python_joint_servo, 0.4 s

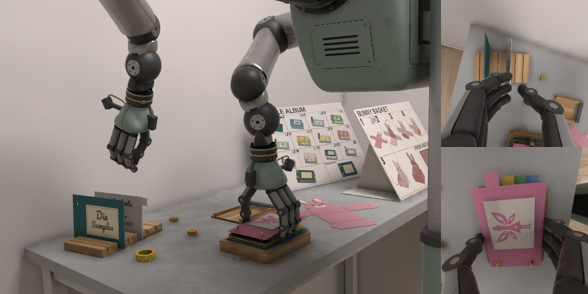R joints 84 4 -119 117 -70 -18 24, 306 -22 54, 2 -7 -100, -100 4 -2, 96, tips 0 -61 145, 23 53 146, 0 53 146, -23 53 146. L joints 109 26 -125 106 -51 -11 -95, 594 113 196, 37 -8 -92, 12 -98 13, 9, tips 0 15 145, 23 -13 146, 0 -13 146, -23 -12 146. Torso joints 818. Base. Camera -289 830 376, 64 -76 -14, -77 -64 -4
right.servo_j([1.459, 0.066, -2.071, 2.034, -1.229, -0.317, 0.422])
right.gripper.move(0.096)
right.move_thumb(0.000, -0.061, 0.145)
right.move_index(0.023, 0.053, 0.146)
right.move_middle(0.000, 0.053, 0.146)
right.move_ring(-0.023, 0.053, 0.146)
left.servo_j([1.900, 0.462, -2.176, 1.853, -0.890, -0.197, -1.656])
left.gripper.move(0.009)
left.move_thumb(0.000, 0.015, 0.145)
left.move_index(0.023, -0.013, 0.146)
left.move_middle(0.000, -0.013, 0.146)
left.move_ring(-0.023, -0.012, 0.146)
torso.move(0.818)
base.move(0.000, 0.000, 0.000)

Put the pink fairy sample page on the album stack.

right.servo_j([1.457, 0.065, -2.072, 2.031, -1.229, -0.318, 0.421])
right.gripper.move(0.101)
right.move_thumb(0.000, -0.063, 0.145)
right.move_index(0.023, 0.055, 0.146)
right.move_middle(0.000, 0.055, 0.146)
right.move_ring(-0.023, 0.055, 0.146)
left.gripper.move(0.010)
left.move_thumb(0.000, 0.014, 0.145)
left.move_index(0.023, -0.012, 0.146)
left.move_middle(0.000, -0.012, 0.146)
